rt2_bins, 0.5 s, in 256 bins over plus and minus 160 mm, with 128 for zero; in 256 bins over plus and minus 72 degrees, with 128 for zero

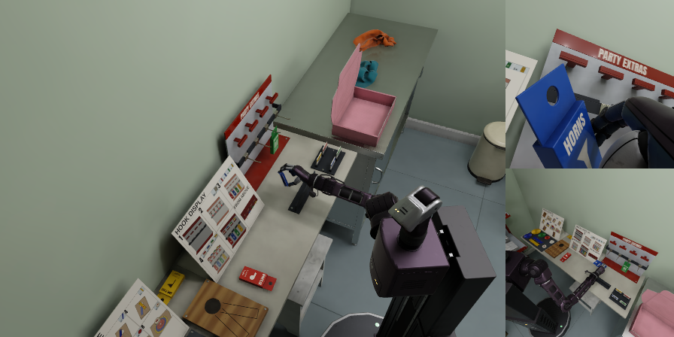R 354 -565 126, 81 -19 -55, 33 -63 71, 51, tips 12 7 104, 20 70 106, 5 70 105, -8 35 48, -18 34 44. Base. Camera 445 608 1527, 2 -66 -75, -100 4 -6

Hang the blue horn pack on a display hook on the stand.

0 117 95 133 169 123 86 142 128 128 128 128 128 128 128 128 128 128 128 128 128 128 128 128 128 128
